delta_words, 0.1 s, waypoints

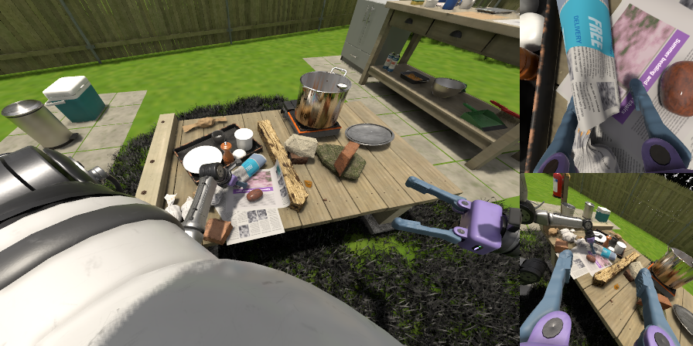R 313 323 188, -77 22 60, 59 -14 80, 100. L -108 658 498, 32 84 44, 82 0 -58, 72. Camera 693, 0 77 64, 100 0 0

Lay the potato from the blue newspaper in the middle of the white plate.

L up 1 tipaway 0
